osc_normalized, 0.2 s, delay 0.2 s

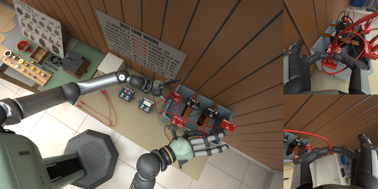R 752 -207 1348, 98 -6 -17, 12 -47 88, 6, tips 0 -14 128, 23 78 145, 0 9 132, -23 77 145. L 831 23 1024, 70 -60 -38, -66 -75 -2, 5, tips 0 13 128, 23 -78 145, 0 -9 130, -23 -77 145. Base. Camera 545 -120 1969, 13 24 -96, 87 -49 -1

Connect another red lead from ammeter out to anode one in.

[0.000, 0.000, 0.000, 0.000, 0.000, 0.000, 1.00, 0.000, 0.000, 0.000, 0.000, 0.000, 0.000, 0.000, 0.000, 0.000, 0.000, 0.000, 0.000, 0.000, 0.000, 0.000, 0.000, 0.000, 0.000, 0.86, 0.000, 0.015, 0.003, 0.000, -0.007, -0.004, 0.000, -0.010, 0.001, 0.000, -0.006, -0.003, 0.000, 0.000, 0.000]
